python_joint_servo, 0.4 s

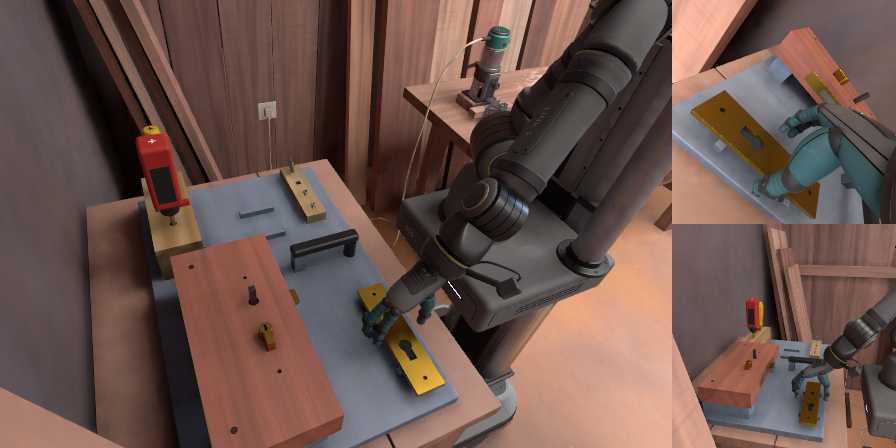R joints 31 -20 71 146 -22 14 63, 337 174 894, 0 0 -100, 100 1 0, 67, tips 13 1 104, 20 79 106, 5 81 105. Torso joints 512. Base. Camera 590 432 1420, -33 -64 -69, -92 40 7
arm.servo_j([0.543, -0.351, 1.240, 2.540, -0.392, 0.246, 1.108])
arm.gripper.move(0.067)
arm.move_thumb(0.013, 0.001, 0.104)
arm.move_index(0.020, 0.079, 0.106)
arm.move_middle(0.005, 0.081, 0.105)
torso.move(0.512)
base.move(0.000, 0.000, 0.000)

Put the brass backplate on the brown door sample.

arm.servo_j([0.660, -0.360, 1.361, 2.548, -0.411, 0.200, 1.148])
arm.gripper.move(0.050)
arm.move_thumb(0.013, 0.013, 0.104)
arm.move_index(0.020, 0.072, 0.105)
arm.move_middle(0.005, 0.072, 0.105)
